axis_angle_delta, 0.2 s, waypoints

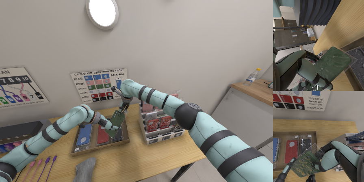R 484 154 236, -49 43 -76, 73 -27 -63, 7, tips 13 26 104, 20 45 106, 5 45 105. L 435 186 196, 67 -24 -70, 48 86 16, 76, tips 13 5 105, 18 -83 106, 3 -83 105. Base. Head 6 32. Camera 109 12 675, 82 9 -57, 11 -99 0

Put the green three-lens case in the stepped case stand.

right position: 0.0 0.1 0.0; gripper: 0.0; thumb: 0.1 1.2 -0.3; index: -0.1 -0.7 -0.3; middle: -0.1 -0.6 -0.3
left position: 0.0 -0.1 -0.1; gripper: 8.0; thumb: 0.0 0.2 0.0; index: 0.0 -0.2 0.0; middle: 0.0 -0.1 0.0
base: 0.0 0.0 0.0
head: 0.0 0.1
